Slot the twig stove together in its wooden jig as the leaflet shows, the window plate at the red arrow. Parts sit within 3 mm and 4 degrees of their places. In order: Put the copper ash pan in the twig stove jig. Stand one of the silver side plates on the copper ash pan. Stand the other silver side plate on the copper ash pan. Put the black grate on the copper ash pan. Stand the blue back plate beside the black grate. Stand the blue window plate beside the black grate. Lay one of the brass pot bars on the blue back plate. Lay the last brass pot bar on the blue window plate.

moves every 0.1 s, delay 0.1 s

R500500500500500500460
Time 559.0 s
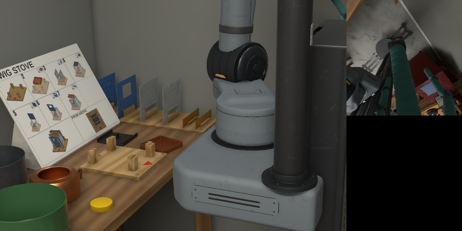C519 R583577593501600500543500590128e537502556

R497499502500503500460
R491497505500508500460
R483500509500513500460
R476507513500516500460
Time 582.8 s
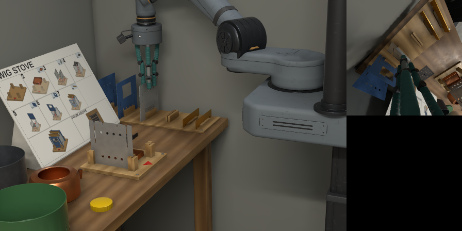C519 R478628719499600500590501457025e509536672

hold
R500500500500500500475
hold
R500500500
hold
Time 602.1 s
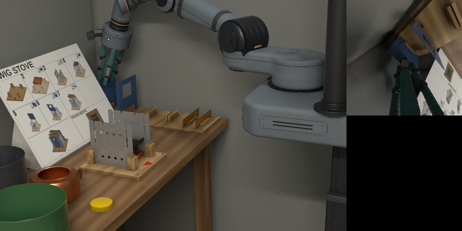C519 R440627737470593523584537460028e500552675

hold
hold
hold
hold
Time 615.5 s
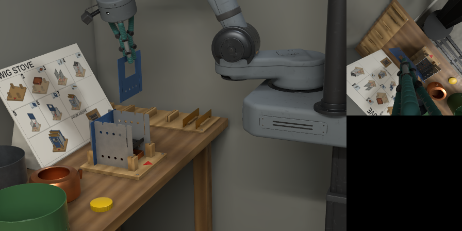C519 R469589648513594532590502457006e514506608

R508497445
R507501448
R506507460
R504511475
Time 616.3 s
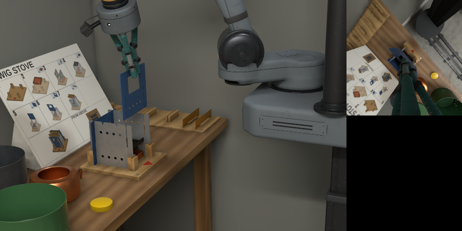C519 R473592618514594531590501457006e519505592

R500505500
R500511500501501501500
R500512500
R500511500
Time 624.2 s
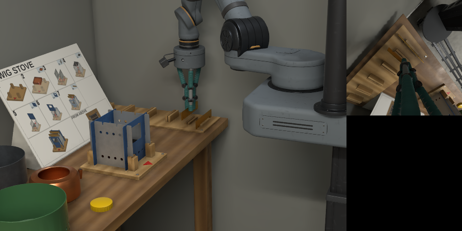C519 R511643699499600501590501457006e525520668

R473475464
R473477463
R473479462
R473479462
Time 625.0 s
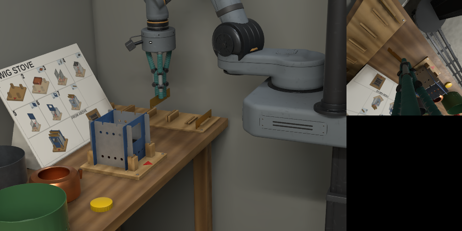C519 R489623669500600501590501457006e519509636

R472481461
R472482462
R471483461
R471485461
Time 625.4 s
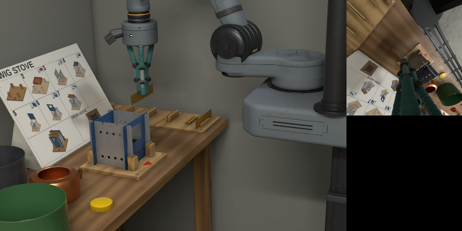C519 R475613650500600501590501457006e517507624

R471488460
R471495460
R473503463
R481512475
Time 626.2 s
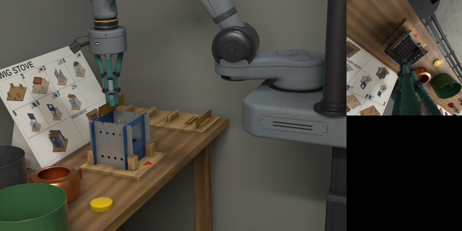C519 R456614626500600501590500457006e506510611

hold
R500506500
R500511500500500501500
R500511500
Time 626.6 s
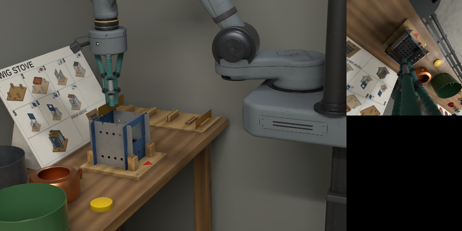C519 R456615626499600501590501457006e505511611

R500509500
R500509499
R500509499
R500508500
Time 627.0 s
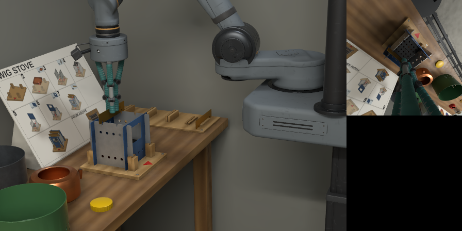C519 R456619626499600500590501457006e504512612

R500506500
R500504500
hold
hold
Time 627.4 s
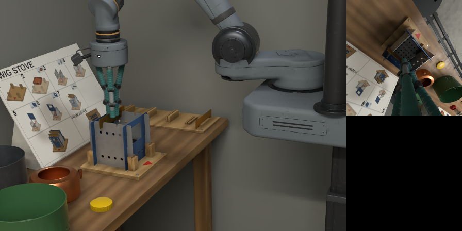C519 R456622626498600501590502457006e502513612

R500500500500500500514
hold
hold
hold
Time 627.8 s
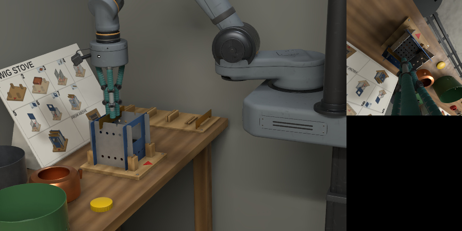C519 R456622626498600501590502457013e502513612

hold
hold
R500488500
R502477502
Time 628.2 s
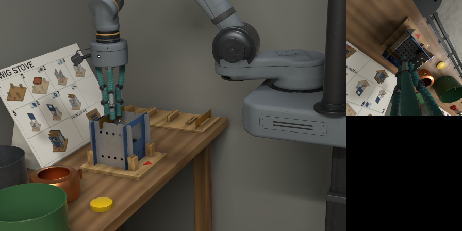C519 R456622626499600501590501457020e502513612

R511475512
R521479523
R529490532
R534501537
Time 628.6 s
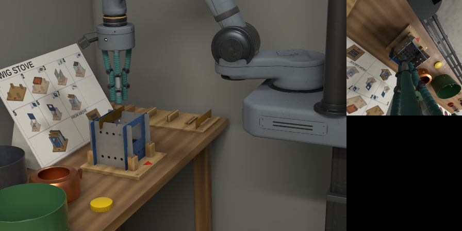C519 R461613631498600501590502457020e510508613

R536508538
R535511537
R534513537500500499503
R534514537
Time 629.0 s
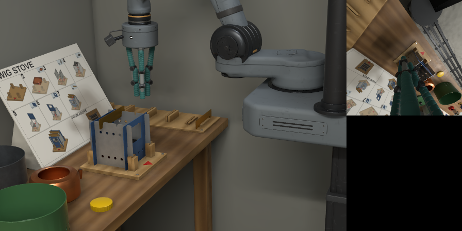C519 R478616649498600501590502457020e518506621

R534515537
R534516537
R534516537
R534515536
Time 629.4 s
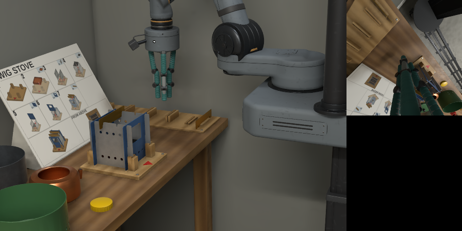C519 R493623665499600500590501457023e522507633

R534516536
R534517536
R533518536
R533519536
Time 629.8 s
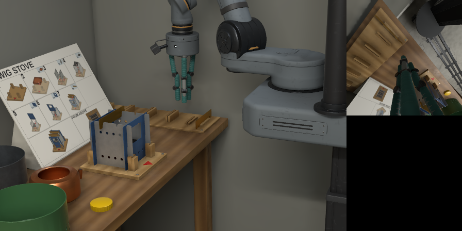C519 R508630680499600500590501457023e527509647

R531522535
R529523532501500499500
R521522523
R512519513
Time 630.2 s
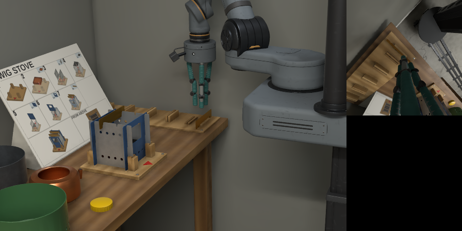C519 R520638693500600500590500457023e532515664

R505511505
hold
hold
hold
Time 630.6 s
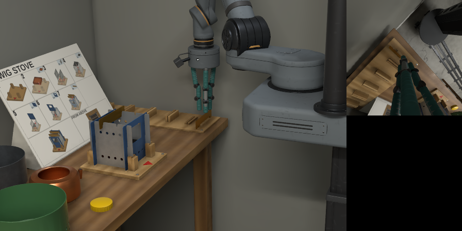C519 R523644697500600501590500457023e532518670

R499508500
R499515501
R499517501
R500514500
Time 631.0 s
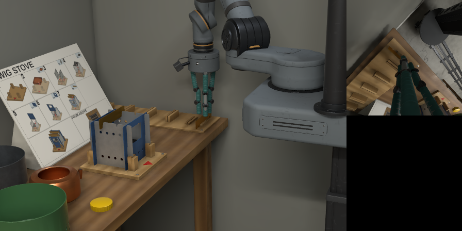C519 R523647697500600501590500457023e531520672

R500508500
hold
hold
hold
R500500500500500500477
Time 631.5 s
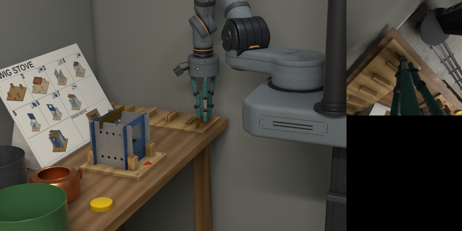C519 R523651697500600501590500457023e530523674

hold
hold
hold
hold
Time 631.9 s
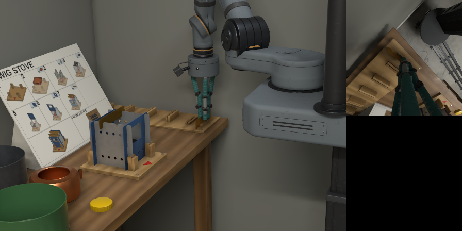C519 R523651697500600501590500457008e530523674

hold
hold
hold
hold
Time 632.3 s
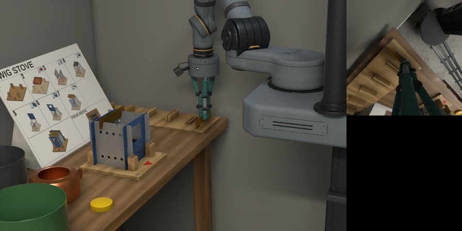C519 R523651697500600501590500457006e530523674

hold
R500488499
R498476496
R491468487
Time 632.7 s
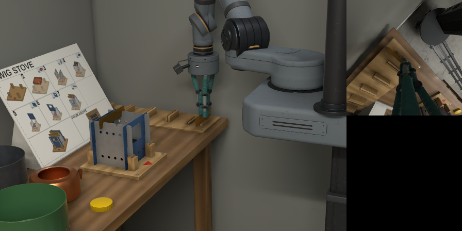C519 R523647697500600501590501457006e531521673

R483465477
R477467469
R475472464
R473475462
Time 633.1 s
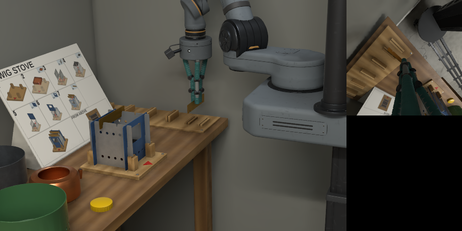C519 R515633686500600502590501457006e530512657

R472477461
R471479461
R471481461
R472482461
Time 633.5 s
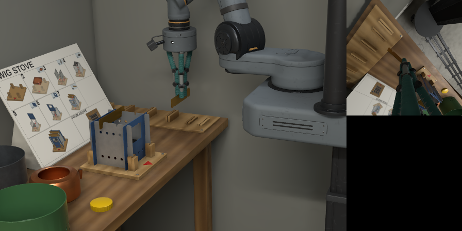C519 R503623670500600501590501457006e527506639

R471482461
R471482460
R471482460
R470483460
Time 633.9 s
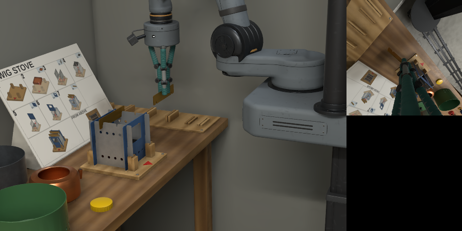C519 R490615653500600501590501457006e526504624

R471485460
R470487459
R470490460
R471497460
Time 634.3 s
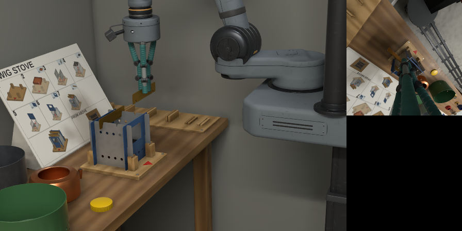C519 R479609637500600501590501457006e523504613

R473505463
R481514474
R490518487
R497512496
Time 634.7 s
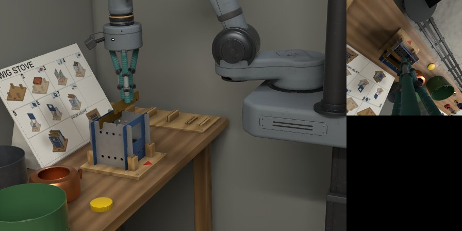C519 R467612621500600501590500457006e515506607

hold
hold
R500500500
R500501500
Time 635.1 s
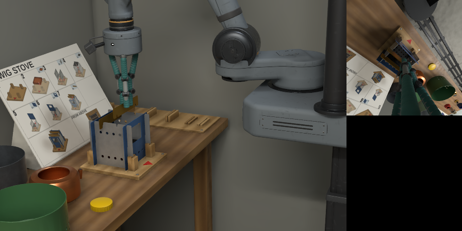C519 R467614621499600501590501457006e513507607

R499506500
R499510500
R500511500
R500510500
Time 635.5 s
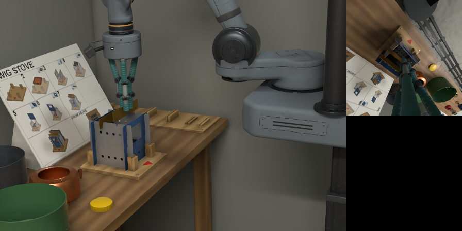C519 R466617621500600500590500457006e512507607

R500509500
R500508500
R500508500
R500507500
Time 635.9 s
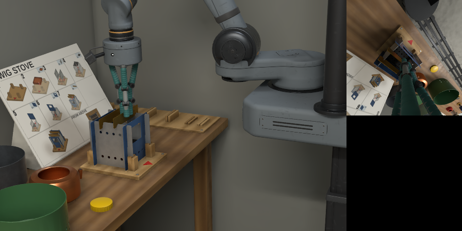C519 R466621621500600501590501457006e509509608

R500504500
hold
hold
R500500500500500500514
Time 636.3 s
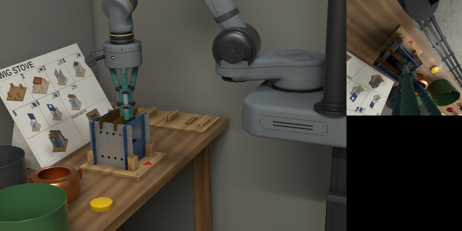C519 R466622621500600501590501457006e508509608

hold
hold
hold
hold
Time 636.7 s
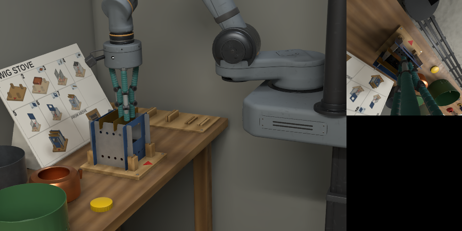C519 R466622621500600501590501457020e508509608

hold
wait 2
R500487500500500500540
R501472499500500500540
R508460496500500500540
